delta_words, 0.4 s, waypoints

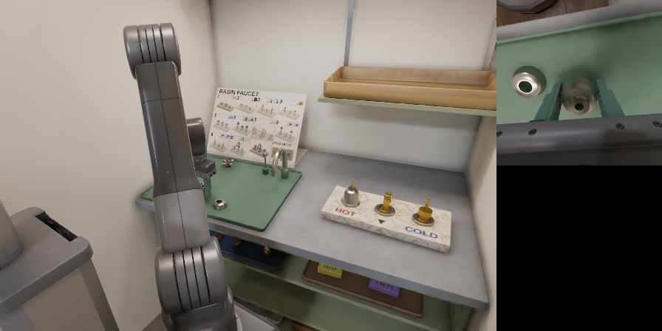R -190 571 900, 0 100 0, -86 0 51, 44. Camera 609, -3 47 88, 100 6 0

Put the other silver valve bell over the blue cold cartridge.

R right 67 up 34 near 20 tipaway 0 close 6
